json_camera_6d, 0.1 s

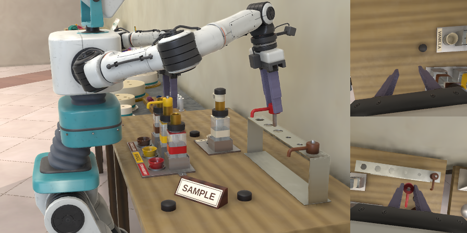R 277 -27 1312, 21 94 28, 22 24 -95, 32. L -18 -54 1870, 3 97 26, 35 23 -91, 69. Base. Camera 1364, -3 -97 -25
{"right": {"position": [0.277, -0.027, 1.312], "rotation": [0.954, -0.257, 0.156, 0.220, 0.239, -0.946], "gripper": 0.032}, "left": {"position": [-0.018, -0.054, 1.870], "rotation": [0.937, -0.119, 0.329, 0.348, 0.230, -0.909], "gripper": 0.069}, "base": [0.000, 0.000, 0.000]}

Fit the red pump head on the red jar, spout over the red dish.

{"right": {"position": [0.225, -0.044, 1.336], "rotation": [0.956, -0.247, 0.159, 0.221, 0.245, -0.944], "gripper": 0.000}, "left": {"position": [-0.018, -0.054, 1.870], "rotation": [0.937, -0.119, 0.329, 0.348, 0.230, -0.909], "gripper": 0.069}, "base": [0.000, 0.000, 0.000]}
